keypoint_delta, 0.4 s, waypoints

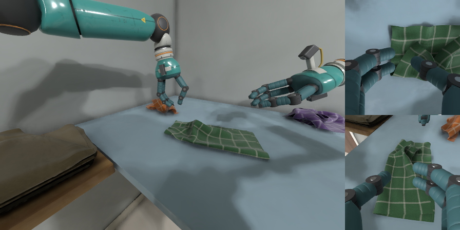R 236 81 302, -88 45 15, 17 1 99, 29, tips 0 -24 144, 12 22 146, -12 22 146. L 8 116 417, 22 97 -3, 91 -22 -36, 21, tips 0 20 143, 12 -18 145, -12 -18 145. Base. Head 10 22. Camera 172, 0 38 93, 100 0 0

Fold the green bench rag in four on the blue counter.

R519507496490476495492476507t500498501i500504501m500504501 L517514498498504517466502497t500506502i500493501m500493502 B500500500
